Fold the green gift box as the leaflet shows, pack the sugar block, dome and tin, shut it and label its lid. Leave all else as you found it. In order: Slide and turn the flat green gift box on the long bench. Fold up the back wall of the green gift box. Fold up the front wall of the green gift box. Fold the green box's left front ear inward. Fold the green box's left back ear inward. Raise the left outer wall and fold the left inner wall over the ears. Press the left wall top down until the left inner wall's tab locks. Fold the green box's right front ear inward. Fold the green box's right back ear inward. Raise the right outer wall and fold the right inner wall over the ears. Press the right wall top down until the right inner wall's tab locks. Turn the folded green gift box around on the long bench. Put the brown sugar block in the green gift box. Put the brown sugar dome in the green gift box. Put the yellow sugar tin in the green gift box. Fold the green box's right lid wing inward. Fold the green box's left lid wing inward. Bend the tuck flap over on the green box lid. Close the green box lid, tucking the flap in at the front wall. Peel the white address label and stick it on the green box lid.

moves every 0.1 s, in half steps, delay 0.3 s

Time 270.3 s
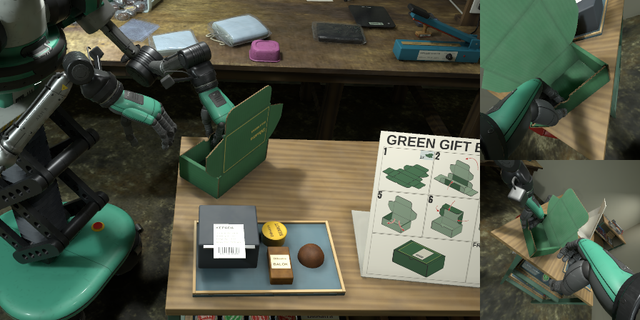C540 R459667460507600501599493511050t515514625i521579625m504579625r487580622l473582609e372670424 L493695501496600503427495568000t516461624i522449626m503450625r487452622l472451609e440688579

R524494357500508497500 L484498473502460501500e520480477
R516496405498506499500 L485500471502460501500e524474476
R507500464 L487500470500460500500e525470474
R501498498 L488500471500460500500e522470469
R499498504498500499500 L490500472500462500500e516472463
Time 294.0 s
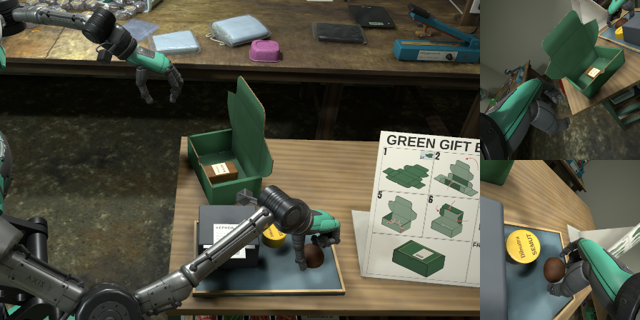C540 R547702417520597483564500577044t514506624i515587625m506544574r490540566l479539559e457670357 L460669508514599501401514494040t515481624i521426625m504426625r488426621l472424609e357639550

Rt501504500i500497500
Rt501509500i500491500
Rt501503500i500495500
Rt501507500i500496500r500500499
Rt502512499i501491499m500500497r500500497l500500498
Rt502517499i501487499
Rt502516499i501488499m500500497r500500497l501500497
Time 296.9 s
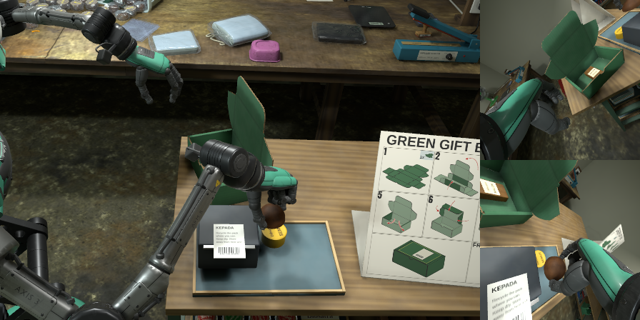C540 R521677421522596485566497575032t515515624i515577625m506545563r490542556l478542551e454669347 L460668508514599501401514494040t515481624i521426625m504426625r488426621l472424609e357639550

R466510606503502500500
R473516617504502498500
R484520629504504498500
R493522629503504497500
R499516587
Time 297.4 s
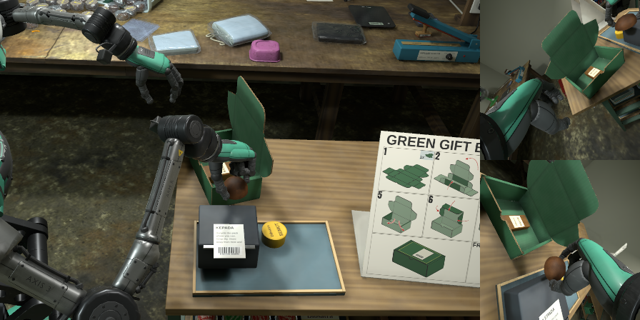C540 R505678442523596486568494573032t514515624i515577625m506545563r490543556l478542551e456673360 L460668508514599501401514494040t515481624i521426625m504426625r488426621l472424609e358639550

R500506534
hold
hold
hold
hold
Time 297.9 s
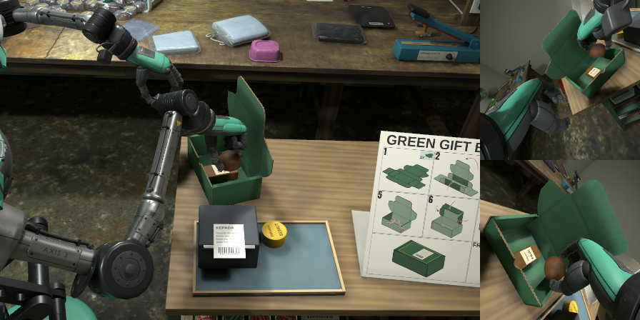C540 R503682467524596487570493571032t514515624i515577625m506545563r490543556l478542551e457672380 L461669508514599501401514494040t515481624i521426625m504426625r488426621l472424609e358639550

R506514500
R510530501499502502500
R510546501497502503500
R510552504497502503500
R509558502496502505500
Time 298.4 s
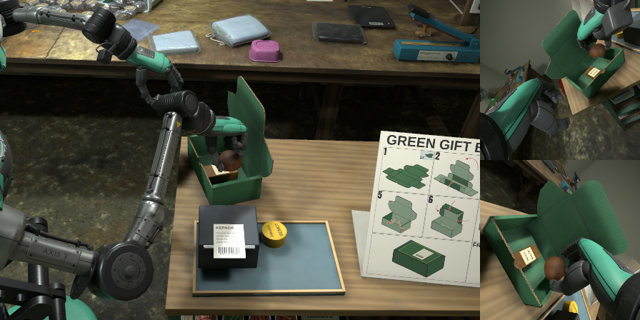C540 R504683467524596487570492571032t514515624i515577625m506545563r490543556l478542551e457672380 L460669508514599501401514494040t515481624i521426625m504426625r488426621l472424609e357639550

R507558504
R503550503499500502500
R500538500499500502500
R500524500
R500518500
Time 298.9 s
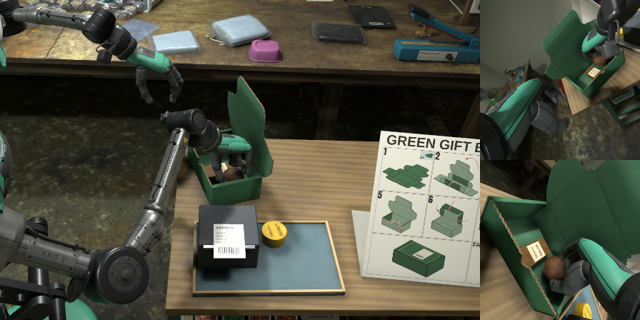C540 R506697467521597484571496570032t514515624i515577625m506545563r490543556l478542551e454676380 L460669508514599501401514494040t515481624i521426625m504426625r488426621l472424609e357639550

R500510500
hold
hold
hold
R500500500
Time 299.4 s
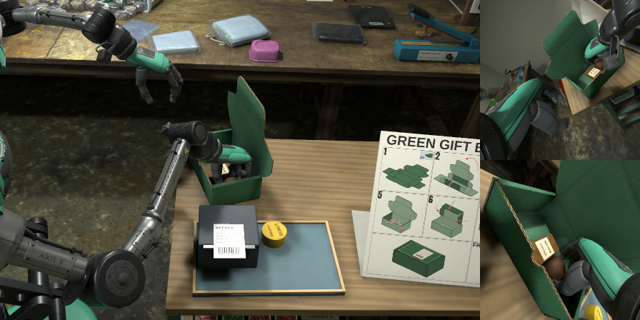C540 R506703467520597484571497570032t513515624i515577625m506545563r490543556l478542551e453678380 L460668508514599501401514494040t515481624i521426625m504426625r488426621l472424609e357639550

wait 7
Rt501511499i502489499
Rt500503500i500497500
R501502498t500499500i500501500
Rt500499500
Rt500498500i500501500
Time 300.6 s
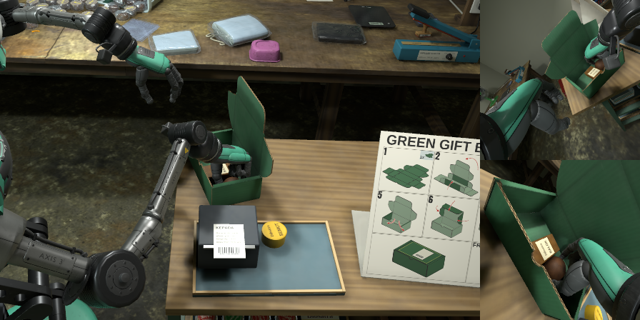C540 R506703467520597484571497570032t513515624i515578626m506545563r490543556l478542551e453678380 L460669508514599501401514494040t515481624i521426625m504426625r488426621l472424609e357639550

Rt500497500i500502500
Rt501494500i500505500m500499502r500499502l500499501
Rt502493500m500499506r500497503l500499502
R498502499t503493500r500498506l501498505
Rm500500506r500500504l500499503
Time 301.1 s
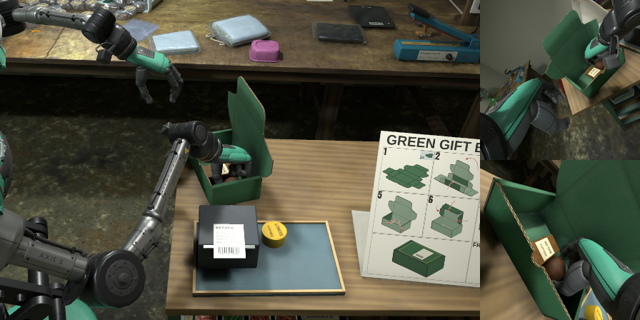C540 R506703467520597484571497570034t513514624i515581626m506545563r490543556l478542551e453678380 L460669508514599501401514494040t515481624i521426625m504426625r488426621l472424609e357639550

Rt503496500m500500506r500500503l501498504
Rt503497500r500500502l501498503
R500498500t503497501i500499500m500500503r500500502l501499504
R500482500t503498501r500500502l500500502
R498464499r500500502
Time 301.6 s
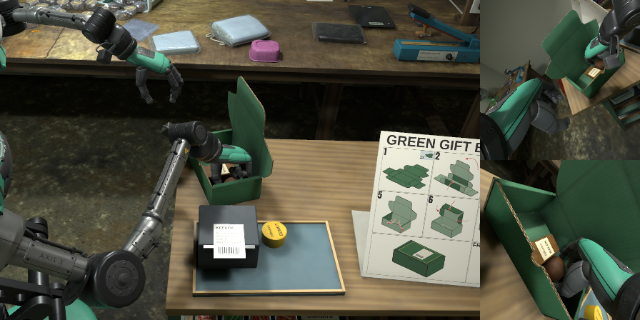C540 R506703467520597484571497570041t514508624i515585626m506543571r490541562l478540556e453678380 L460669508514599501401514494040t515481624i521426625m504426625r488426621l472424609e358639550

R496444499501500498500t500502500l500500501
R494432498503500497500t499503500r500500501
R488416495503498497500
R487412481504496498500
R492422432507488501500
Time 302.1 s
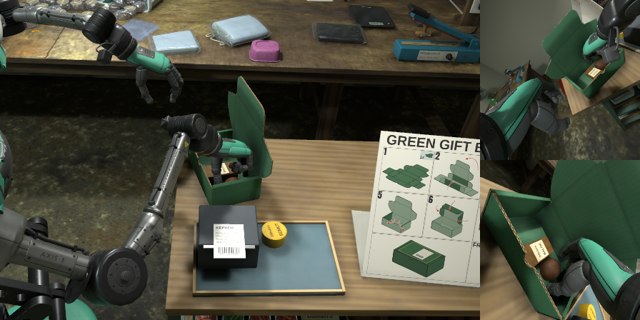C540 R506697467520597484571497570043t517506625i515584626m506543574r490541565l479539559e454676380 L461669508514599501401514494040t515481624i521426625m504426625r488426621l472424609e357639550

R499442385510480506500
R509458368511476509500
R518468378511474509500
R523480398511474509500
R528490416511474509500
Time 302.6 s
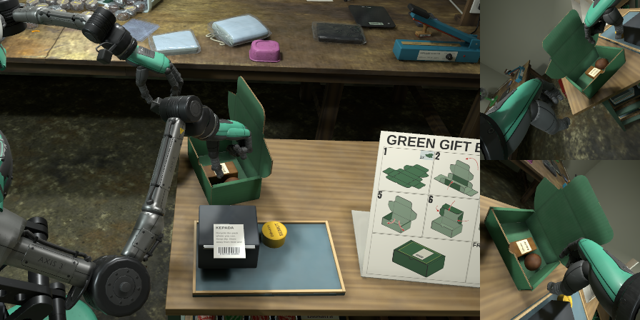C540 R504677455521597491565493576040t516509625i515584626m506543574r490541566l479539560e456674370 L460669508514599501401514494040t515481624i521426625m504426625r488426621l472424609e357639550

R542500433512474510500
R562510450511474512500
R593526475509476511500
R607534495508478509500
R573526505505486507500
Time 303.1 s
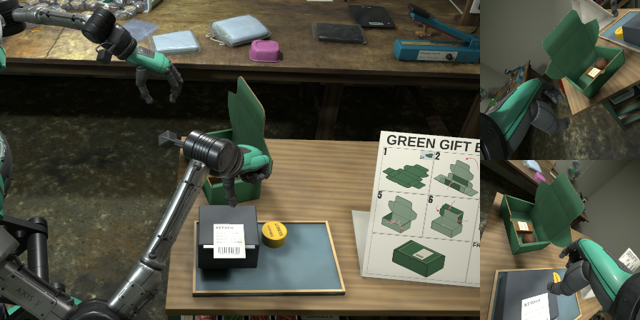C540 R511673431513599506546488588040t516509625i515584626m506543574r490541566l479539560e452673350 L460668508514599501401514494040t515481624i521426625m504426625r488426621l472424609e357639550

hold
R500500500
hold
hold
R502506501500498500500t499498500i500503500
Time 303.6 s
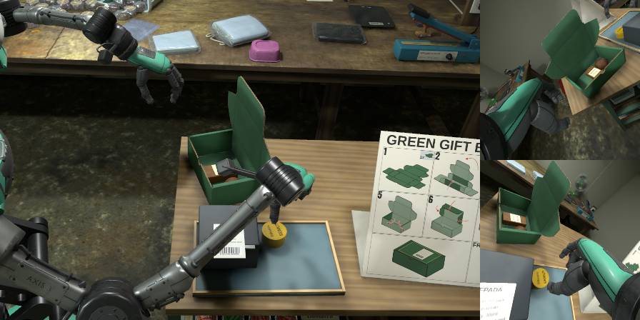C540 R528679428504599513533486593040t516509625i515584626m506543574r490541566l479539560e458668357 L461669508514599501401514494040t515481624i521426625m504426625r488426621l472424609e358639550

R502528501500486500500t499497500i500504500
R500554503498476499500
R499562502500476500500
R499556502500482500500
R500548503
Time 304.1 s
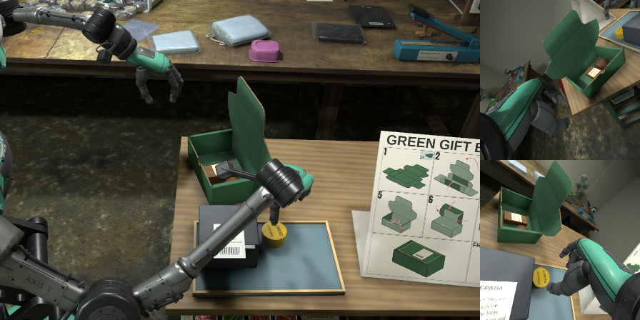C540 R528680428504599513530486594043t515507625i515586626m506543574r490541566l479539560e458669357 L460669508514599501401514494040t515481624i521426625m504426625r488426621l472424609e357639550

R502542501
R500536500
R498530499
R500526500
R500522500
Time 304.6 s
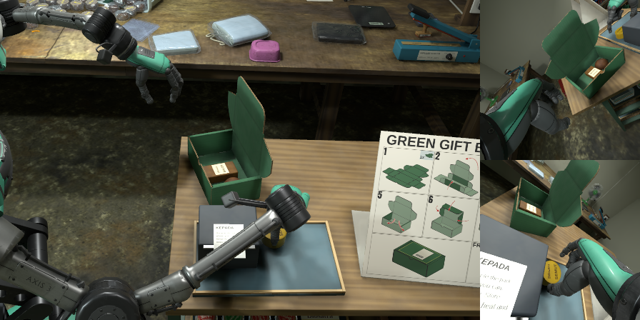C540 R528695429502599514517486598045t515506625i515588626m506543574r490541566l479539560e456672359 L460669508514599501401514494040t515481624i521426625m504426625r488426621l472424609e357639550

hold
R500504500
hold
Rt500500499
Ri500499500
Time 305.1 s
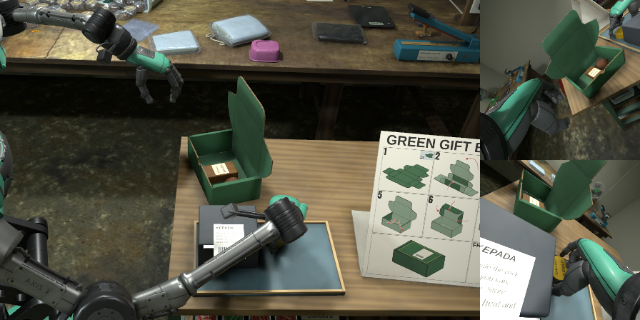C540 R528701429502599514517486598045t515506625i515588626m506543574r490541566l479539560e455674359 L460669508514599501401514494040t515481624i521426625m504426625r488426621l472424609e357639550

R498500499t500505500i500493500
R497498500t500511500i500490500
Rt500512500i500490500
Rt500502500i500498500
Rt501507499i501492499m500500498r500500499l500501498
Rt502515498i502484497m500500497r500500497l501500497
Rt501520497i502481496m500500497l501500497
